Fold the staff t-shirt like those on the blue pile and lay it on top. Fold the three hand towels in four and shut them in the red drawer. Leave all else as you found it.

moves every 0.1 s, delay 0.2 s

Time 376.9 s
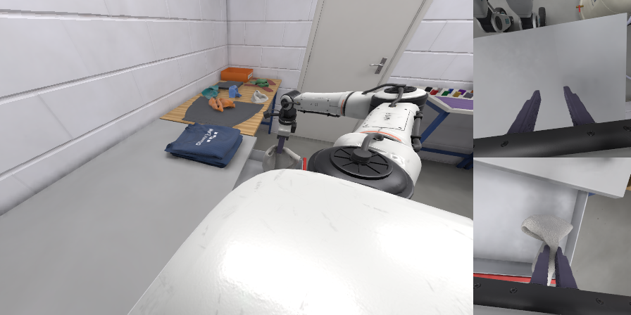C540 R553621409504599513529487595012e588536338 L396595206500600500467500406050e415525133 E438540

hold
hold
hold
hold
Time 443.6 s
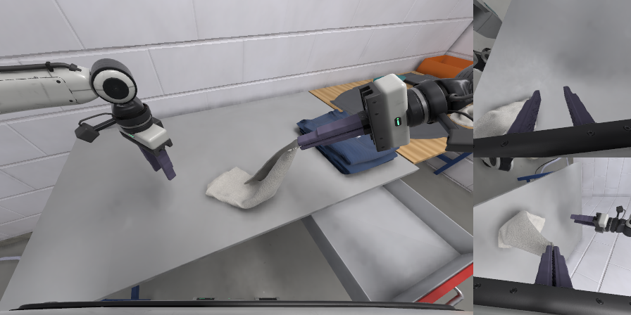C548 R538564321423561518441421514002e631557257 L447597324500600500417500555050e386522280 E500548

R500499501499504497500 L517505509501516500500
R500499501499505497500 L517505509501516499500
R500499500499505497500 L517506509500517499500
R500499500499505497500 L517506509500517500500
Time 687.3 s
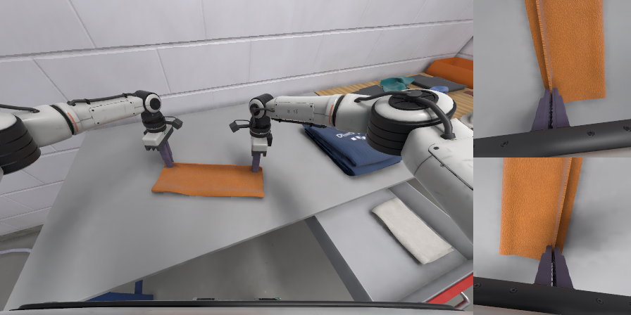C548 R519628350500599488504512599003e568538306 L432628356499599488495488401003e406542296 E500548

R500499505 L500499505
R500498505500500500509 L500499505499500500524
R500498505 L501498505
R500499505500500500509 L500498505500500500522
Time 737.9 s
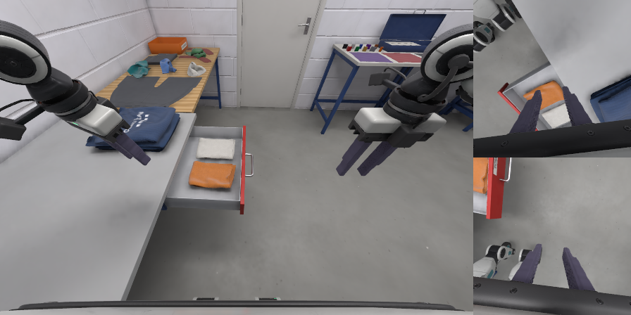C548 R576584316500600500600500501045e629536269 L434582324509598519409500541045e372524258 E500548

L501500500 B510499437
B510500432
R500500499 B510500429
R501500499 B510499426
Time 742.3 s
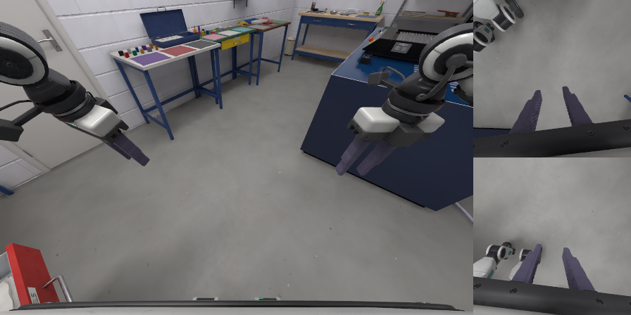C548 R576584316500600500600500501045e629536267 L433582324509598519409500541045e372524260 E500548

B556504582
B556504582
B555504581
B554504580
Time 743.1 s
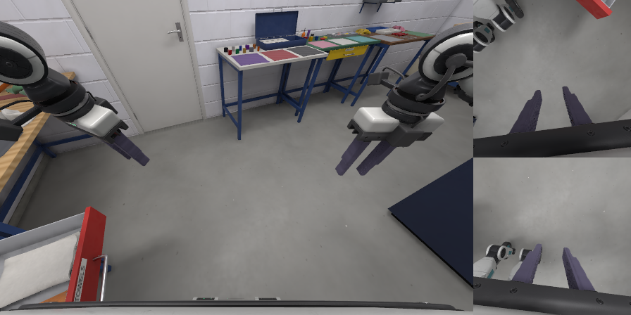C548 R576584316500600499600500501045e631536261 L433582324509598519409500541045e374524261 E500548

B543502563
B540502557
B535502552
B531502546
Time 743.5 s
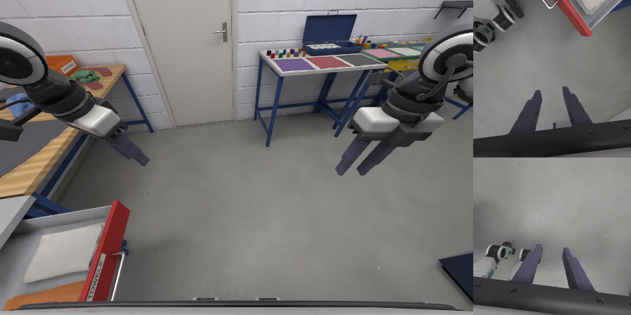C548 R576584316500600500600500501045e630536262 L433582324509598519409500541045e373524261 E500548

B527501539
L501500500 B522500532
B517500525
R501500499 B512500518
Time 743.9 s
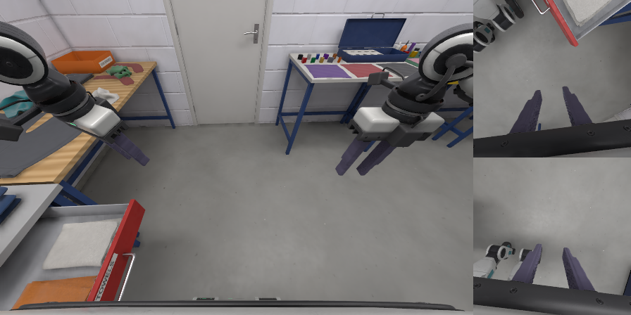C548 R576584316500600500600500501045e630536264 L433582324509598519409501541045e373524260 E500548

B507500511
R501500499 L501499500
L501499500 B504500500
B510500499
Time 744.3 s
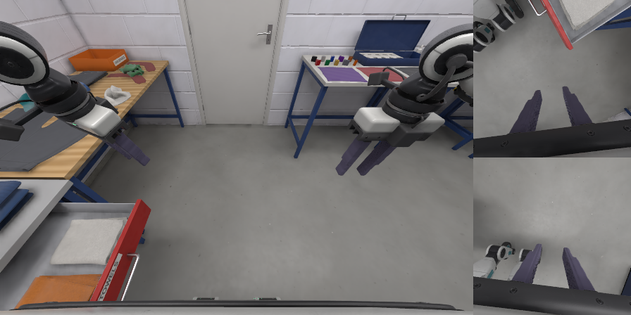C548 R576584316500600500600500501045e630536267 L433582324509598519409500542045e373524260 E500548

B518500500
B525500501
B531500500
B536500500
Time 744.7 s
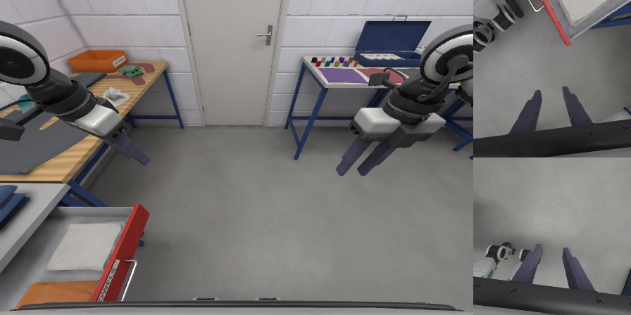C548 R576584316500600500600500501045e630536265 L433582324509598519409500541045e373524260 E500548

B542500500
B547500500
B552500500
B556500500
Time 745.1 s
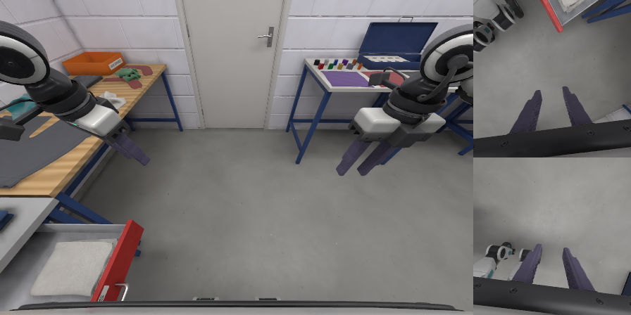C548 R576584316500600500600500501045e630536267 L433582324509598519409500541045e373524261 E500548

B559500500
B563500500
R500500500 B566500500
B569500500
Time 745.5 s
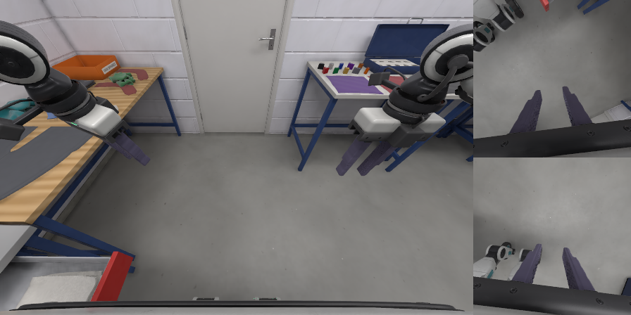C548 R576584316500600500600500501045e630536263 L433582324509598519409500541045e373524257 E500548

B570500500
B571500500
B571500500
B572500500
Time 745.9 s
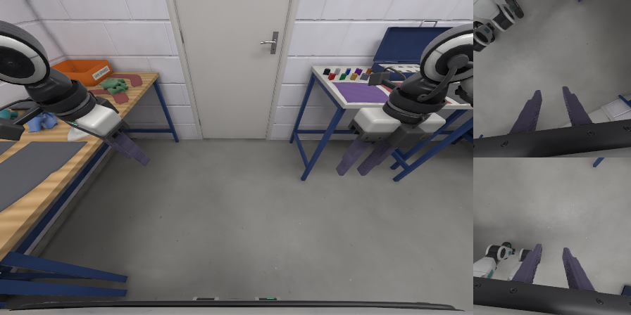C548 R576584316500600500600500501045e630536267 L433582324509598519409500541045e373524261 E500548

B571500500
B569500500
B567500500
B565500500
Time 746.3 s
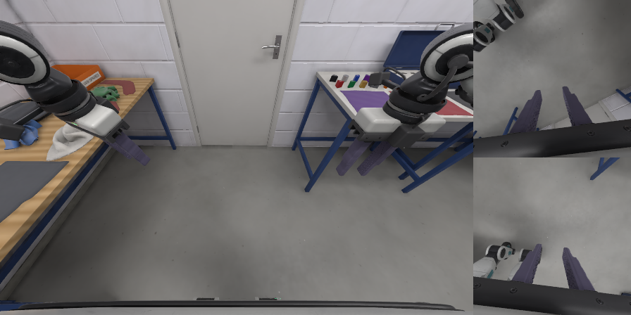C548 R576584316500600500600500501045e630536263 L433582324509598519409500541045e373524257 E500548

B562500500
B558500500
B554500500
B549500500
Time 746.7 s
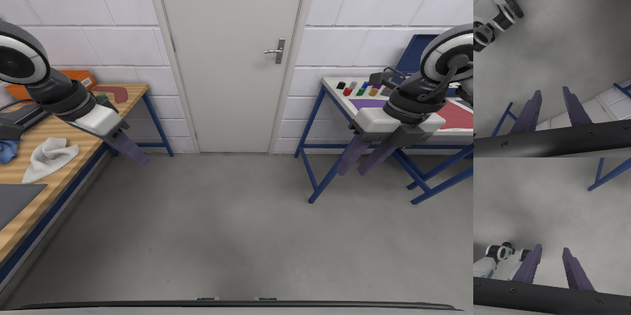C548 R576584316500600500600500501045e630536263 L433582324509598519409500541045e373524257 E500548

B544500500
B539500500
B534500500
B527500500
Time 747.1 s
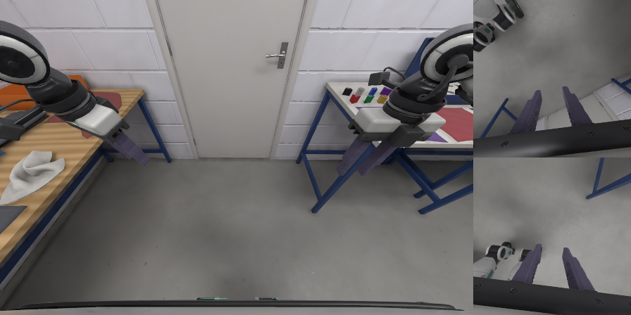C548 R576584316500600500600500501045e630536264 L433582324509598519409500541045e373524258 E500548

B521500500
B514500500
B508500500
hold
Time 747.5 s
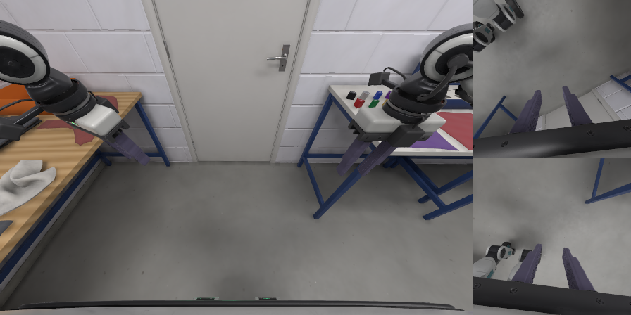C548 R576584316500600500600500501045e630536267 L433582324509598518409500541045e373524261 E500548

hold
hold
hold
hold
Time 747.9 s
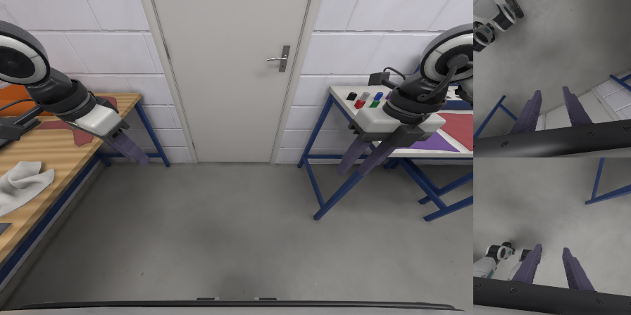C548 R576584316500600500600500501045e630536267 L433582324509598519409500541045e373524261 E500548

B501500502
B504500509
B508500519
B513500530
R499500501 L499501500 B517501541
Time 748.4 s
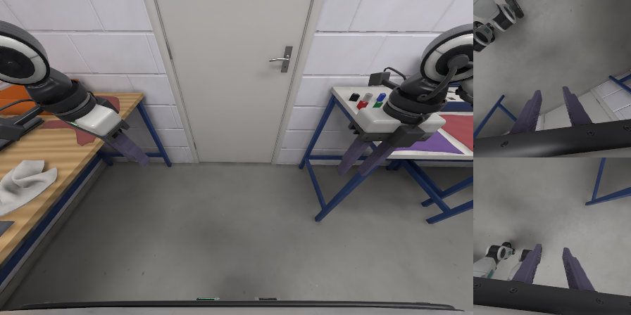C548 R576584316500600500600500501045e630536266 L433582324509598519409500541045e373524262 E500548

R499500501 B520501550
B524501558
L499500500 B527501564
B529502570
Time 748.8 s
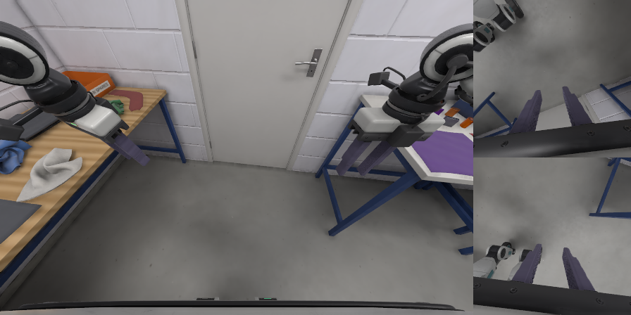C548 R576584316500600500600500501045e631536263 L433582324509598519409500541045e373524262 E500548

R499500501 B530503574
B531503577
B532502577
B532502577
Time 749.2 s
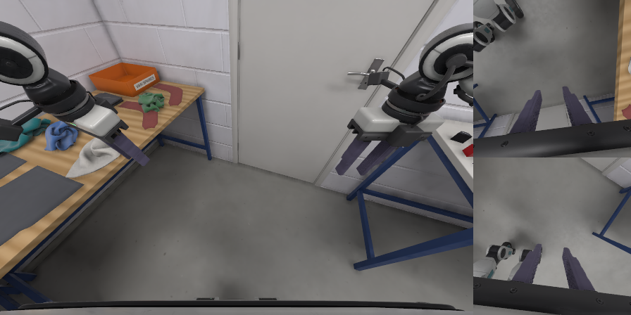C548 R576584316500600500600500501045e631536262 L433582324509598519409500541045e374524262 E500548

B531502575
B529502572
B527502566
B525501560
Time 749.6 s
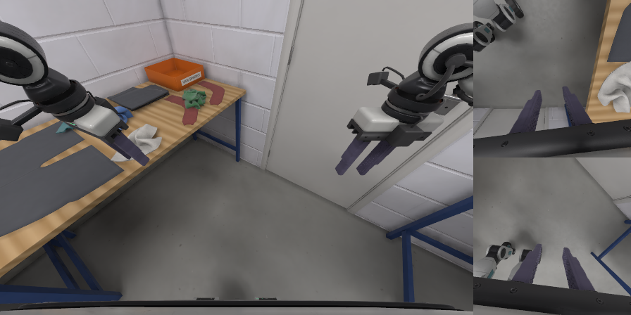C548 R576584316500600500600500501045e629536267 L433582324509598519409500541045e372524260 E500548

B522501552
B518501544
R500500499 B513501534
B509500524
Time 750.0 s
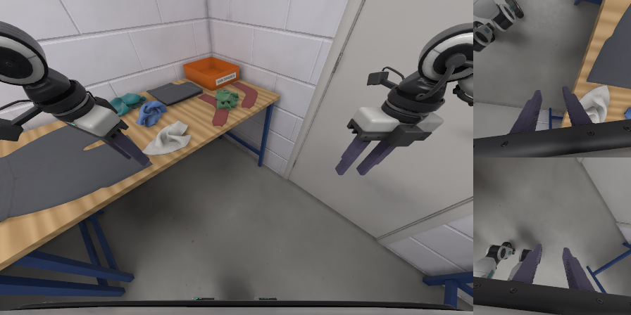C548 R576584316500600499600500501045e629536267 L433582324509598519409500541045e372524260 E500548

R501500499 L501499500 B505500513
R502500499 L502499500 B504500505
L501500500 B508500503
B517500506
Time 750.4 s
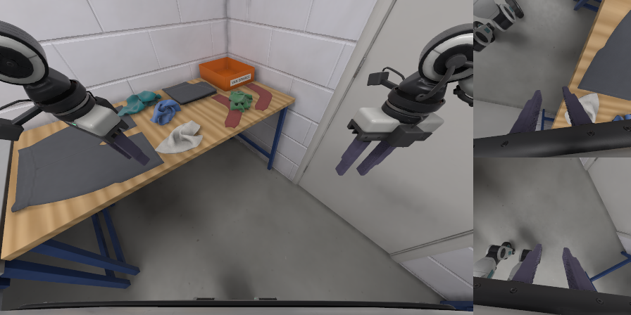C548 R576584316500600500600500501045e629536267 L433582324509598519409500542045e373524260 E500548

B527500510
B537500514
B545501517
B551501520
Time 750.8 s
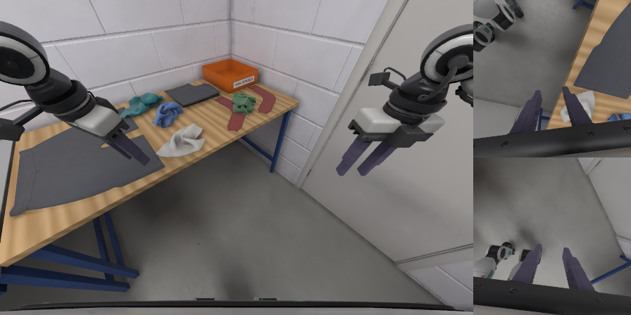C548 R576584316500600500600500501045e630536264 L433582324509598519409500541045e373524260 E500548

B557501523
B562501525
B565502525
B567502526
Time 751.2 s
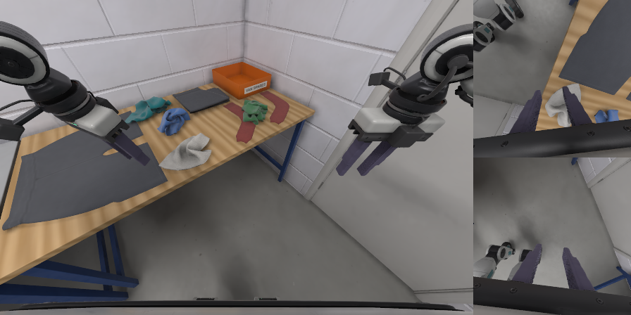C548 R576584316500600500600500501045e630536262 L433582324509598519409500541045e373524259 E500548

B567502526
B567501526
B565501525
B561501524
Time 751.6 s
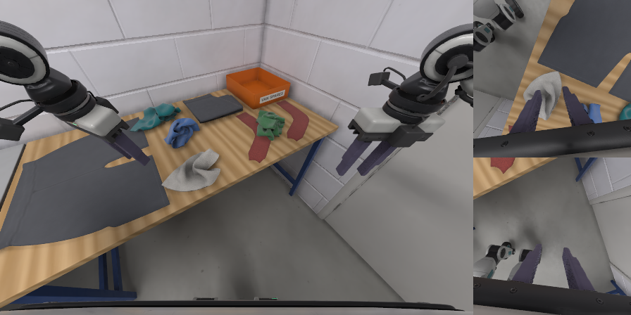C548 R576584316500600500600500501045e630536262 L433582324509598519409500541045e373524258 E500548

B556502522
B550501520
B543501517
B535500514
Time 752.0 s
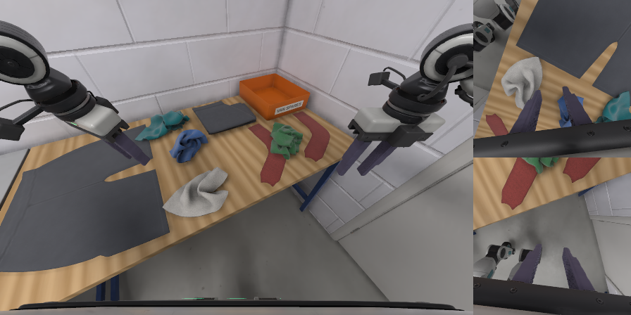C548 R576584316500600500600500501045e630536267 L433582324509598519409500541045e373524260 E500548

B526500511
B517500507
B508500503
hold
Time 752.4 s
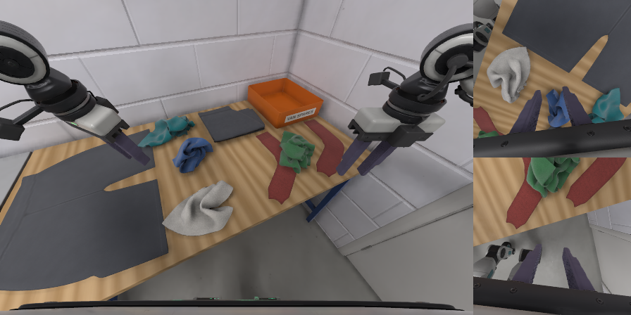C548 R576584316500600500600500501045e630536267 L433582324509598518409501541045e373524260 E500548

hold
hold
hold
L493501506
